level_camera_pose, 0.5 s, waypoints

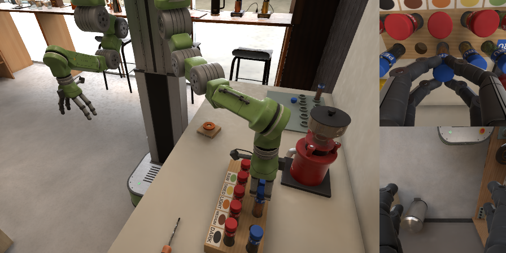R -523 552 852, 0 100 0, 94 0 -34, 126, tips 18 -74 147, 18 74 147, -18 74 147, -18 -74 147. L 190 552 408, 9 100 -4, 40 0 92, 3, tips 20 9 145, 18 -9 146, -18 -8 145, -18 10 145. Base. Camera 711, -2 61 79, 100 3 0
R369638463500600500594500466126t500500500i500500500m500500500r500500500 L548638352509600496540500592003t500500500i500500500m500500500r500500500 B500500500

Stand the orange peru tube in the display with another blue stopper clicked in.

L548643352509600496540500592000t499497498i500509496m500507497r500491496
